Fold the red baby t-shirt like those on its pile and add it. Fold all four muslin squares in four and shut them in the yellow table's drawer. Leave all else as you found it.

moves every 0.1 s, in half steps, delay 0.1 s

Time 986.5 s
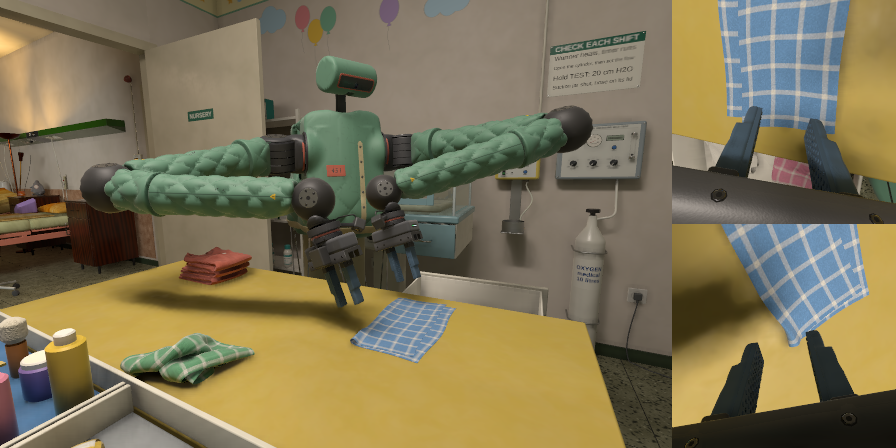C509 R506564408531593478563463432038e368505454 L543564442521593470434536565037e648475477

R508494518514530504500 L522496472504532514500
R510494516514528504500 L520496472506532512500
R512496518514530504500 L518498470508532512500
R514498518512530504500e530502480 L514498470508532512500
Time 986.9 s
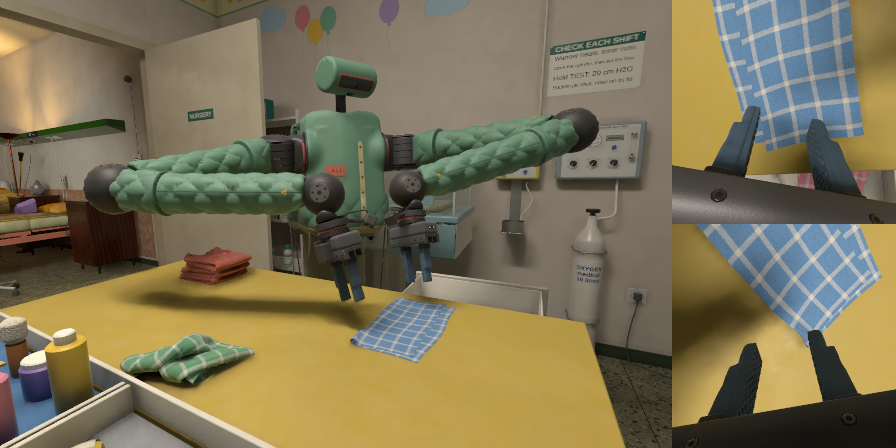C509 R508563411524595482547472416041e371506451 L547563435505595471448528581040e659475486

R516498518512528502500 L516498468508532510500
R518498518512528502500 L516498468510532508500
R520498520512530500500 L514498468510532508500
R520498520512530500500 L510498470510534508500e502506502
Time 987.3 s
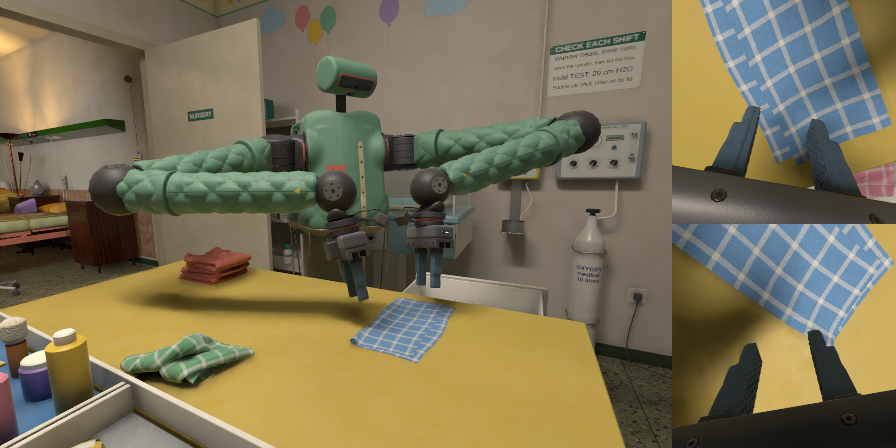C509 R511563414519597486528481406041e376506448 L550564428492597478467518593040e664476491

R520498520512530500500 L510498470508534506500e496504496
R520498518510530500500 L508498470508534504500
R520500518510530498500 L506500472508534504500
R522500518510530498500 L502500474508534502500
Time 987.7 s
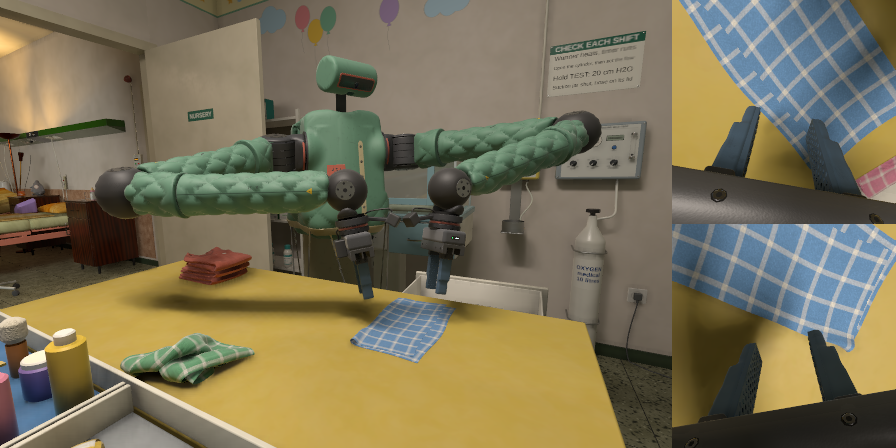C509 R515564418517598490506489401041e381508445 L552564421484598488491511599040e665476492

R520500516508530498500 L498498476508534500500
R520500516506532500500 L496500478508534500500
R518502516506532500500 L496504482506534500500
R520504516506532498500 L496506484506534500500e474514474
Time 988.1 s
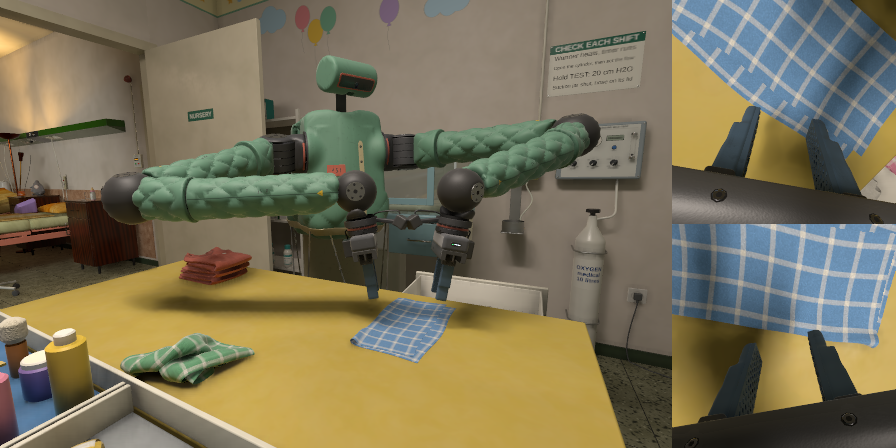C509 R520564421516598492483495402041e385511444 L552565416482598498515505599040e662478488

R520508514506532498500 L494508484504534498500e468510470
R520512512504532498500e526514490 L494508482504534498500
R518510510504530498500e526512492 L494510486504532498500
R516504508502524498500 L494506488502526500500
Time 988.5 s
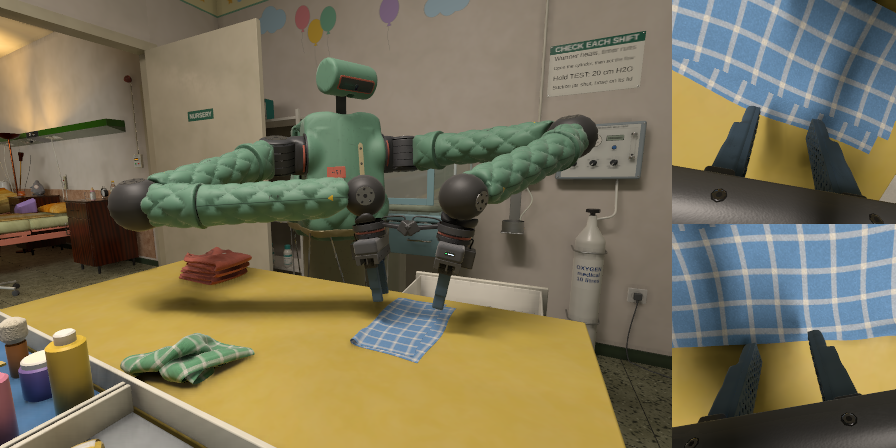C509 R524567423515598492461498408041e390514442 L550567412483598506539501592040e657479484

R512510510502518500500 L496510496502518498500
R508502506500512500500 L498502496500512498500
R504498502500506500500 L498498500500506500500
L500498502
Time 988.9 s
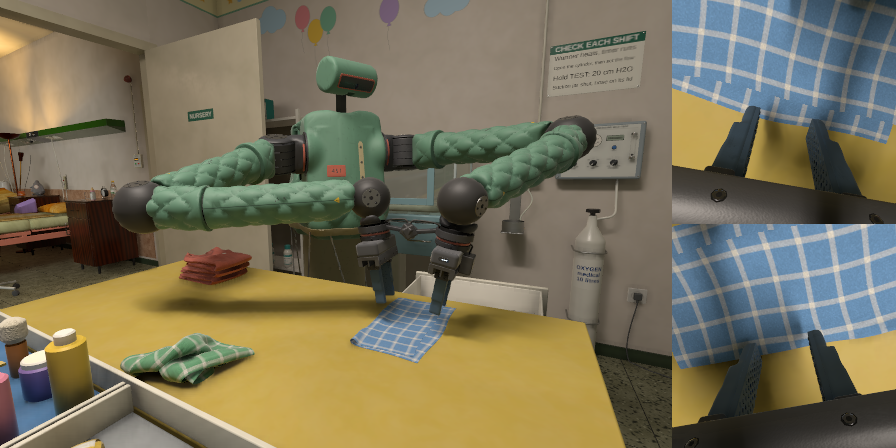C509 R526568424515599491450500413041e392515441 L550569410485598509550500586040e654480481

hold
hold
R498510504 L498510504
R496522506500500498500 L496522504
R496530508 L496528506
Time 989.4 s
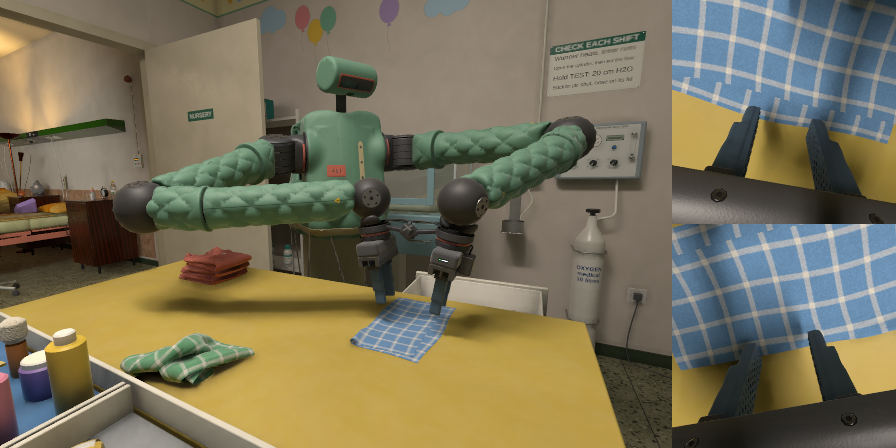C509 R526569424515599491450500414041e392516441 L549569410484598509550500586040e654481481

R496528506498500498500 L496526506
R496528506498500498500 L496526506498500502500
R496524506 L496524506
R498516506 L498516504
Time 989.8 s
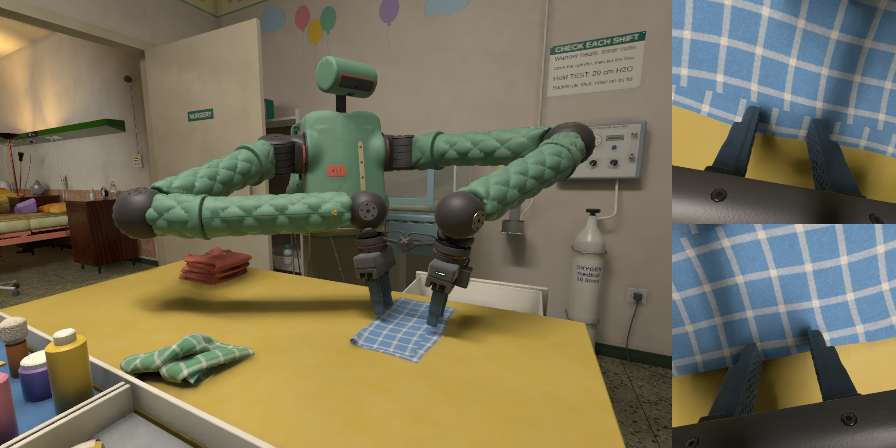C509 R525576425516598491450500414041e391520443 L548576411484598509550500586040e653485480

L498504502
hold
R500496502500500500497
hold
